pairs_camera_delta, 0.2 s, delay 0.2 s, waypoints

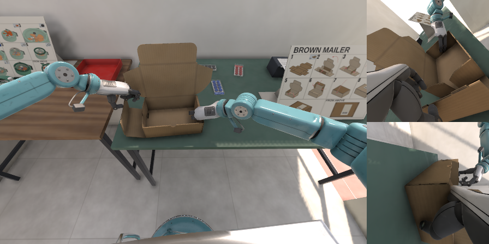R 68 -32 636, -14 -2 99, -99 8 -14, 4, tips 14 39 122, 21 58 123, 5 58 124. L -220 -71 569, 8 47 88, -89 43 -15, 23, tips 17 -20 106, 17 -74 107, 6 -43 74. Base. Camera 511, 0 -61 -80

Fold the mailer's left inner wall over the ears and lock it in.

R: position x=+2 y=+10 z=+12 rotation rx=+1.0 ry=+0.1 rz=-0.6 grip=-4 thumb thumb_x=+4 thumb_y=+24 thumb_z=-12 index index_x=-1 index_y=-10 index_z=-4 middle middle_x=+0 middle_y=-9 middle_z=-4 | L: position x=+32 y=-13 z=-9 rotation rx=+0.4 ry=-0.7 rz=-1.7 grip=-2 thumb thumb_x=-1 thumb_y=+0 thumb_z=+0 index index_x=+0 index_y=+0 index_z=+0 middle middle_x=+0 middle_y=+0 middle_z=+0 | base forward=+0 left=+0 turn_left=+0.0
